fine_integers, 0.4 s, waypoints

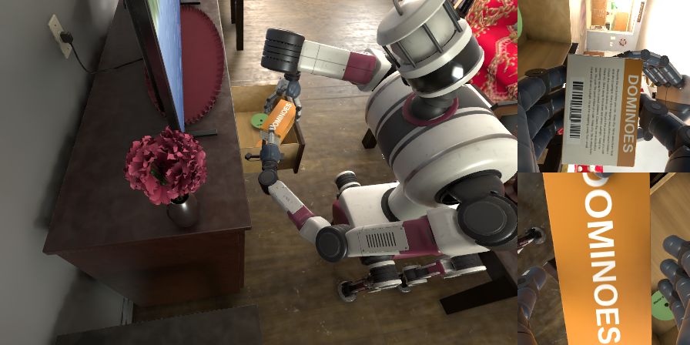R 447 -428 343, 17 23 -96, 81 -59 0, 109, tips 0 -65 146, 23 61 147, 0 61 147, -23 61 147. L 508 -352 306, -19 -98 1, 1 1 100, 55, tips 0 35 145, 23 -38 146, 0 -38 147, -23 -38 147. Camera 711 401 1117, -13 -57 -81, -99 15 5
44707,-42800,34341,-26651,-13489,-3887,10892,0,-6531,14556,2303,6132,14680,0,6131,14680,-2303,6132,14679,50776,-35203,30641,15565,-1444,-1535,5485,0,3486,14472,2303,-3765,14631,0,-3769,14650,-2303,-3777,14651

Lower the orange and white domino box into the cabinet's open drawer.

45085,-42245,32073,-26631,-13487,-4006,9880,0,-6075,14506,2303,5463,14676,0,5463,14676,-2303,5463,14675,50723,-35164,30766,15458,-1394,-1586,3955,0,473,13499,2303,-1974,14334,0,-1969,14352,-2303,-1998,14367
